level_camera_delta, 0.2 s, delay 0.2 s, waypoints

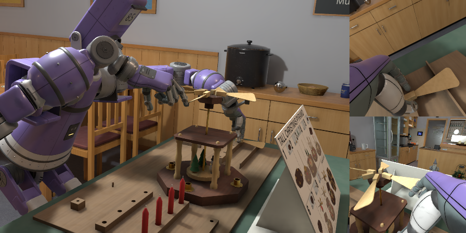R -6 208 935, 32 83 45, 94 -22 -25, 59, tips 15 -4 124, 15 97 125, 6 43 75, -10 41 66. L 295 437 1409, 13 98 -17, -45 -10 -89, 13, tips 15 -27 125, 15 -66 125, 7 -44 74, -10 -40 66. Base. Camera 485, 2 25 97, 100 -6 0

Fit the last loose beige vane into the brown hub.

R501500500500500500501t501500500m500500500r500500500 L500501501500500500492t500494499i500504500m500500500r500500499 B500500500
